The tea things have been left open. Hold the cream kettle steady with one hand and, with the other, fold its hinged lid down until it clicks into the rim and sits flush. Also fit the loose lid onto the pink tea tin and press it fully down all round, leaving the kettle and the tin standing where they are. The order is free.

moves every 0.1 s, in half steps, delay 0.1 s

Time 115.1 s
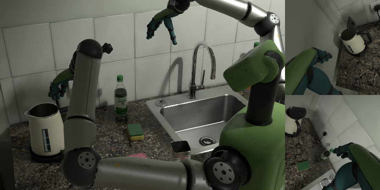C530 R512621575500600500416500555096t515488623i521606624m504606625r487607622l472604602e612605572 L437642495500600501584501445096t515512623i521394624m504394625r487393622l472396602e460636407

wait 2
Li501500500r500511501l500502501
Li502500500m501500500r500542494l502524507
Li502500500m502500500r502563467l506554496
Lr503551448l507561468
Ll505539455
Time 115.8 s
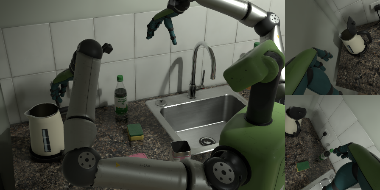C530 R512621575500600500416500555096t515488623i521606624m504606625r487607622l472604602e612605572 L437642495500600501584501445096t515512623i523395624m505394625r488437613l474423609e460636407

Ll501511465
Ll500499484
Li501502501r500499495l500499494
L507510505500502500500t500498500i500504501m500501500l501500497
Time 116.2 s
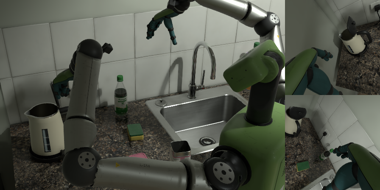C530 R512621575500600500416500555096t515488623i521606624m504606625r487607622l472604602e612605572 L437642495500600501584501445096t515512623i523394624m506394625r490461571l478461563e460636407

L519524513500506500500t500488503i500508502m500506501r500500496l501500497
L531544525500512500500t500498501i500501500m500503500r500500499l500500499
L543562535500518500500
L550572540500520500500t500504499
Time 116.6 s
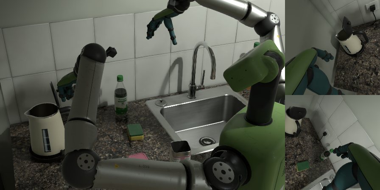C530 R512621575500600500416500555096t515488623i521606624m504606625r487607622l472604602e612605572 L441647498500600501581501441091t515505625i523401626m506398626r490460566l479461559e459638407

L552574541500520500500
L554576541500522498500e492522514
L554576541500522498500e493520516
L554576541500522500500e492524522
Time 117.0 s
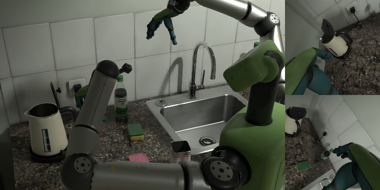C530 R512621575500600500416500555096t515488623i521606624m504606625r487607622l472604602e612605572 L452663507500600500571500429096t515509624i524398625m506397625r490460566l478461559e457644410

L554576543502522500500e492526526
L554576543502520498500
L552574541500520498500
L554576541500522500500
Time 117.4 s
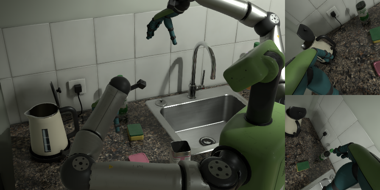C530 R512621575500600500416500555096t515488623i521606624m504606625r487607622l472604602e612605572 L464680516500600500558500419096t515509624i524398625m506397625r490460566l478461559e456649415

L554578543500522500500
L552576541500520500500
L552576541502520500500e500530543
L549580538502516500500
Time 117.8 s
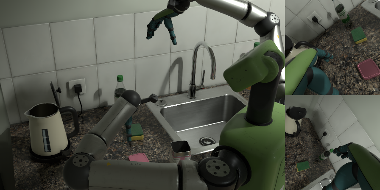C530 R512621575500600500416500555096t515488623i521606624m504606625r487607622l472604602e612605572 L476697526500600499544500410096t515509624i524398625m506397625r490460566l478461559e455657425

L545586535500512500500
L538584530
L533582525502502500500
L526568518
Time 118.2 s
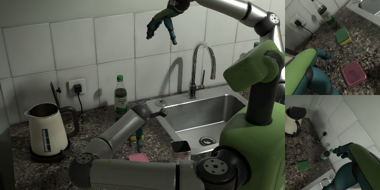C530 R512621575500600500416500555096t515488623i521606624m504606625r487607622l472604602e612605572 L486716534500600499536500407096t515509624i524398625m506397625r490460566l478461559e455665435

L517548513e505522519
L509528506500500500500
L503510504
L500502500
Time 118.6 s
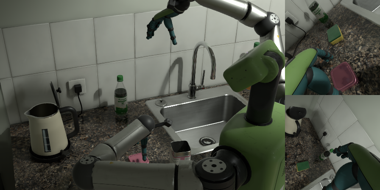C530 R512621575500600500416500555096t515488623i521606624m504606625r487607622l472604602e612605572 L490727537500600500535500406096t515509624i524398625m506397625r490460566l478461559e457671440

hold
hold
L498512502
L495530505
L495542507500498500500
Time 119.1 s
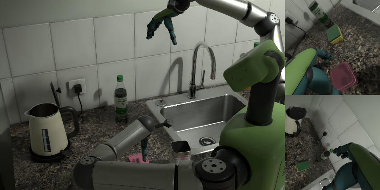C530 R512621575500600500416500555096t515488623i521606624m504606625r487607622l472604602e612605572 L490728537500600500535500406096t515509624i524398625m506397625r490460566l478461559e457672440

L497546507
L499544504
L498538500
L500526498
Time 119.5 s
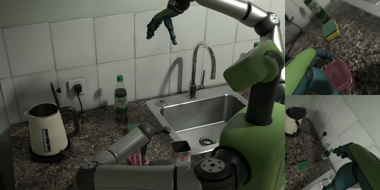C530 R512621575500600500416500555096t515488623i521606624m504606625r487607622l472604602e612605572 L489738539500600500536500407096t515509624i524398625m506397625r490460566l478461559e458678441

hold
L500502500
Lt500499500i500501500
Lt500494500i500506500m500505500
Lt500494500i500506500
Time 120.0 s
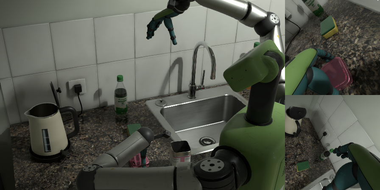C530 R512621575500600500416500555096t515488623i521606624m504606625r487607622l472604602e612605572 L489741538500600500536500407096t515509624i524398625m506397625r490460566l478461559e458680441

Lt500494500i500506500m500505500
Lt500494500i500506500m500505500
Lt500494500i500506500m500505500
Lt500497500i500502500m500505500
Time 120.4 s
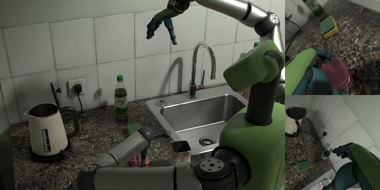C530 R512621575500600500416500555096t515488623i521606624m504606625r487607622l472604602e612605572 L489741538500600500536500407082t515501624i524406625m506403625r490460566l478461559e458680441

Lt500499500m501505500
Lm501505500
Lt500492501i500504501m500502500
Lt500485501i500507501m500503500r500500497l501499498
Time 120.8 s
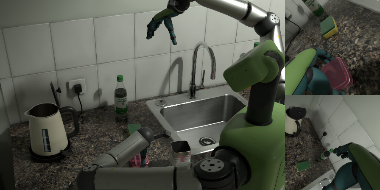C530 R512621575500600500416500555096t515488623i521606624m504606625r487607622l472604602e612605572 L489741538500600500536500407079t515501624i524407625m506407625r490460566l478461559e458680441

Lt500479501i499510501m500506500
Lt501480500m500508499r500500497l501500497
Lr500500497l500500498
Lt501482500r500500497l500500498
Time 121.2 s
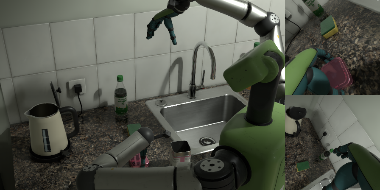C530 R512621575500600500416500555096t515488623i521606624m504606625r487607622l472604602e612605572 L489741538500600500536500407076t515498624i524407625m506407625r490460563l479461556e458680441

Lm500508500r500500497l500500498
hold
Lr500500497l500499498
L500488500e498486502
L500466500r500499498l500499498
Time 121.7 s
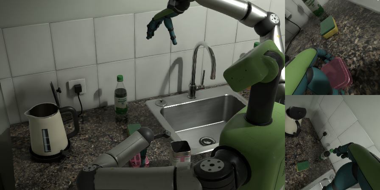C530 R512621575500600500416500555096t515488623i521606624m504606625r487607622l472604602e612605572 L489741538500600500536500407076t515498624i524407625m506407625r490460559l479460554e458679441

L500440500
L500418500
L500406500t502482500i500511500m499508500r499499499l500499498e494446501
L502398502e496440503
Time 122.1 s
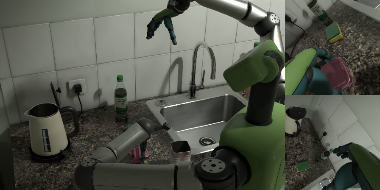C530 R512621575500600500416500555096t515488623i521606624m504606625r487607622l472604602e612605572 L489729538500600500536500407076t515498624i524407625m506407625r491459558l478459552e457673440

L514400500e499444506
L532404494498502500500t501482500r500499499e502448510
L555422488498506500500e505456517
L575444487500508500500e509464525
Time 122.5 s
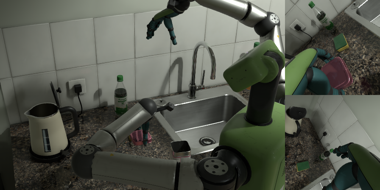C530 R512621575500600499416500555096t515488623i521606624m504606625r487607622l472604602e612605572 L492707538500600500536500407076t516499624i524407625m506407625r490458557l478458551e457661442

L590466482500510498500
L598484480498510498500
L594496481498510500500
L593500483500510500500
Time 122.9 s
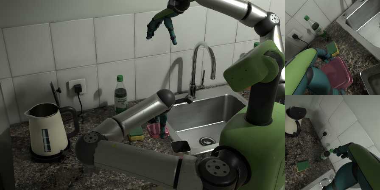C530 R512621575500600500416500555096t515488623i521606624m504606625r487607622l472604602e612605572 L514698534500600500528500404076t516499624i524407625m506407625r490458556l478458551e460654452

L575500487500508500500e518488545
L555500488500506500500
L531500492
hold
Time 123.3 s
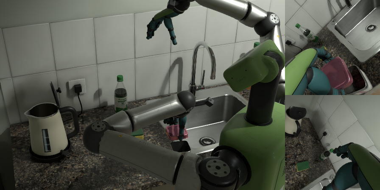C530 R512621575500600500416500555096t515488623i521606624m504606625r487607622l472604602e612605572 L528698531500600500523500403076t516499624i524407625m506407625r490458556l478458551e463653459

hold
L500500500
L504508499500502498500t500472498i499515500m500513499r500499500l500500501
L508520497500506498500t501466497i499518501m500516499
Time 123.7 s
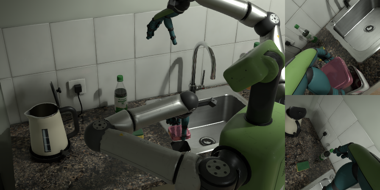C530 R512621575500600500416500555096t515488623i521606624m504606625r487607622l472604602e612605572 L529698531500600500523500403076t516499624i524407625m506407625r490458556l478458551e463653460

L508532497500506500500t501465496i499519500
L509540496500506500500m500517498
L508542497l501500500
L502542498
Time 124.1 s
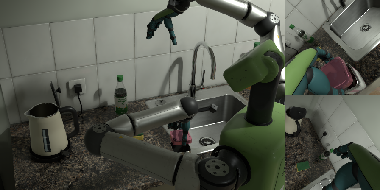C530 R512621575500600500416500555096t515488623i521606624m504606625r487607622l472604602e612605572 L531705530500600500519500402075t515498624i524407625m506407625r490457556l478458551e463657460

L500536500
L500530500
L500524500
L500518500
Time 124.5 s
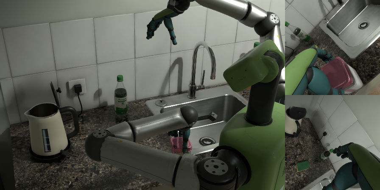C530 R512621575500600500416500555096t515488623i521606624m504606625r487607622l472604602e612605572 L532714530501600500518500402075t515498624i524408625m506407625r490457556l478458551e463664460

L500514500
L500512500
L500512500
L500514500
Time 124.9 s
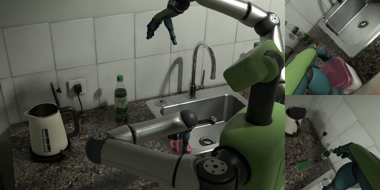C530 R512621575500600500416500555096t515488623i521606624m504606625r487607622l472604602e612605572 L532716530500600500518500402075t515498624i524408625m506407625r490457556l478458551e463665460

L500516500t503465497m499516499
L500516500
L502516498
hold
L500516498
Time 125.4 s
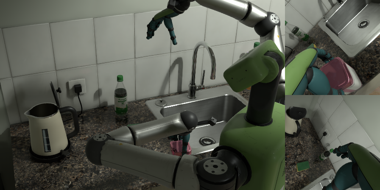C530 R512621575500600500416500555096t515488623i521606624m504606625r487607622l472604602e612605572 L532717530500600501518501402075t514499624i524408625m506408625r490457556l478458551e463666460

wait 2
L500500500
L500498498t502473498i499513500m500512499
Lt500491501i500505501m500504500
Lt499501500i500499500m500499500
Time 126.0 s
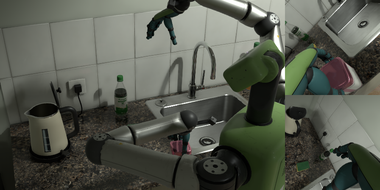C530 R512621575500600500416500555096t515488623i521606624m504606625r487607622l472604602e612605572 L532717530500600500518500402076t515499624i524407625m506407625r490457556l478458551e463666460

Lt499502500
Lt500502500i500499500m500499500
Lt500502500i500498500m500498500
Lt500505500i500495500m500495500r500501501l500501501
Lt500505500i500494500m500493500r500500503l500500503
Li500497500m500496500r500502505l500502505
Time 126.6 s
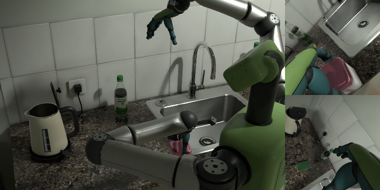C530 R512621575500600500416500555096t515488623i521606624m504606625r487607622l472604602e612605572 L532717530501600500518500402084t514503624i524404625m506404625r490457556l478458551e463666460

Lt501500500m500499500r500501503l500501503
Lm500501500r500503504l501503504
Lr500502504
Ll501501503
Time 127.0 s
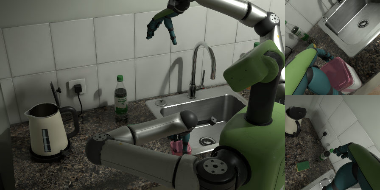C530 R512621575500600500416500555096t515488623i521606624m504606625r487607622l472604602e612605572 L532717530501600500518500402090t515506624i524401625m506400625r490459561l478460556e463666460

Lr500500502
hold
R498502500t500502501i500498501m500497500r500497500l500498501 L500496500r500499501l500499501
R486516500495504505500t500508501i500492501m500492500r500492500l500494503 L500478500
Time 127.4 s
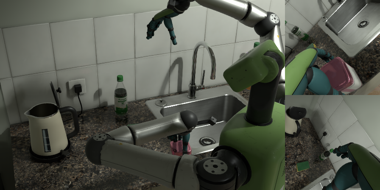C530 R512621575500600500416500555096t515488623i521606624m504606625r487607622l472604602e612605572 L532717530501600500518500402090t515506624i524401625m506400625r490460565l479461559e463666460

R472532501490506512500t500511501i500489501m500488500r500488500l500492504 L496458503t500496500i500504500m500503500
R456550504487510519500t500512500i500487500m500488500r500488500 L477442510t500494500i500506500m500505500
R444564506484514523500t500512500i500489500m500488500r500488500l501495502 L455430518t500494500i500506500m500505500
R436572503480514526500t500512500i500489500m500488500r500488500l501493503e490532522 L437430523500500502500t500494500i500505500m500505500
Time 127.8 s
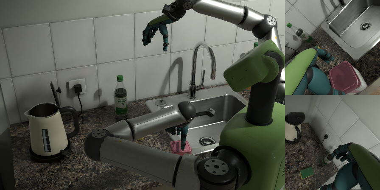C530 R504630575489599492420496560076t515501624i521591625m504593625r488593622l472596606e611608575 L528706531500600500518500402081t515501624i524406625m506404625r490460566l479461560e462661459

R436572503479514528500t500507500i500490500m500488500r500489500l500488503e487532521 L428438527502496502500t500494500i500506500m500505500
R436572503481516528500t500507500i500497500m500499500r500495500l500490502e483534521 L420448529507492503500t500494500i500506500m500505500
R436574503481516528500t500501500i500499500m500499500l500497500e479536520 L414458530511490504500t500494500i500506500m500505500
R435576501479514528500t500501500i500499500m500499500r500498500l500497500e475536519 L410464532513488506500t500495500i500506500m500505500
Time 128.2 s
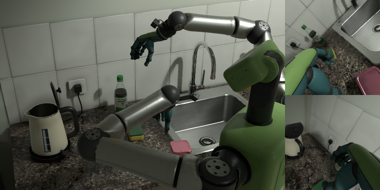C530 R489646575468593479429491570056t515511624i521582625m504583625r488582622l472584610e607616580 L511693537498600503522503403068t515494624i524413625m506410625r490460566l479461560e459654450

R436576503479514528500t500508500i500494500m500495500r500498500e470536515 L409468535513486506500t500495500i500505500m500505500
R434576504481516528500t500502500i500498500m500498500l500498500 L409470535511486506500t500495500i500505500m500505500
R433574502481516528500t500505500i500498500m500498500l500499500 L410470532511486506500t500495500i500505500m500505500e496492480
R435574501481514528500t500499500i500501500 L410470532513486506500t500496500i500505500m500505500e497492482
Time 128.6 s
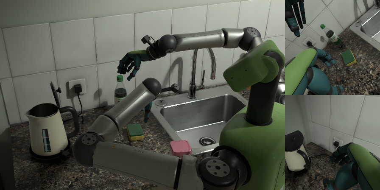C530 R474662575448580470439490579049t515515624i521579626m504580625r488580622l472582609e600624583 L491686545493599511531513406055t515488624i524419625m506416625r490460566l479461560e458653444

R436576503481514528500t500499500 L410470532514486508500t500496500i500505500m500505500e498498488
R436576503478516526500 L410470532514486508500t500496500i500505500m500505500e499500494
R435576501478516526500 L410470532513486506500t500496500i500505500m500505500e500500498
R433576500481516528500 L410470532513486506500t500496500i500505500m500505500e500500502
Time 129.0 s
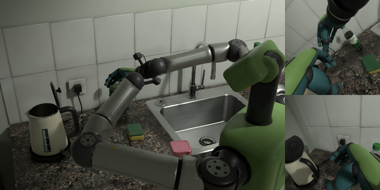C530 R459678575430562465450492586049t515515624i521579626m504579625r488580622l472582609e590637586 L471679552487597520540524412044t515483624i524426625m506422625r490460566l479461560e457652442

R433576502481516528500 L409470535514486508500t500496500i500505500m500505500e501500506
R437574501481516528500 L410470532514486508500t500496500i500505500m500505500e502500512
R441570500480516526500e455646476 L410470532513486506500t500496500i500505500m500505500e505500515
R454554502485512519500e468630471 L411470534513486506500t500496500i500505500m500505500e505500519
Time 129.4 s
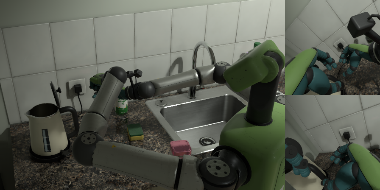C530 R442695574415539466462498592050t515514624i521579626m504579625r488580622l472582609e576670584 L448671560480594528549535420032t515478624i524433625m506429625r490460566l479461560e458652444

R470538505490510514500e479592473 L411470534514486508500t500496500i500505500m500505500e506498523
R486518502e489550484 L416470531514486508500t500496500i500505500m500505500e509498527
R496506501498502502500 L424474528513488506500t500496500i500505500m500505500e509498527
L443480522511490504500t500496500i500505500m500505500
